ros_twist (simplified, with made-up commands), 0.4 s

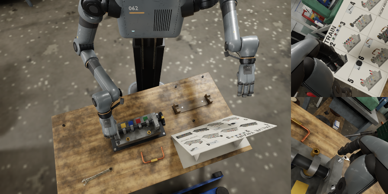R 501 -188 930, 2 2 -100, 99 16 2, 67, tips 17 -11 122, 29 102 125, 6 44 75, -13 40 67. L 318 458 1054, 25 24 -94, -96 21 -20, 46, tips 17 -16 123, 26 -78 124, 6 -78 125, -15 -78 121. Base. Camera 720 -25 1819, -43 0 -90, 1 100 0

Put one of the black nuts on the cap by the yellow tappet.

right_twist: {linear: {x: -0.009, y: 0.008, z: 0.064}, angular: {x: 0.02, y: -0.02, z: 0.02}}
right_gripper: {position: 0.065}
right_thumb: {thumb_x: 0.000, thumb_y: 0.013, thumb_z: 0.001}
right_index: {index_x: 0.000, index_y: -0.008, index_z: 0.000}
right_middle: {middle_x: 0.000, middle_y: 0.000, middle_z: 0.000}
right_ring: {ring_x: 0.000, ring_y: 0.000, ring_z: 0.000}
left_twist: {linear: {x: 0.000, y: 0.000, z: 0.000}, angular: {x: 0.00, y: 0.00, z: 0.00}}
left_gripper: {position: 0.047}
left_thumb: {thumb_x: 0.000, thumb_y: 0.000, thumb_z: 0.000}
left_index: {index_x: 0.000, index_y: 0.000, index_z: 0.000}
left_middle: {middle_x: 0.000, middle_y: 0.000, middle_z: 0.000}
left_ring: {ring_x: 0.000, ring_y: 0.000, ring_z: 0.000}
cmd_vel: {linear: {x: 0.000, y: 0.000}, angular: {z: 0.000}}
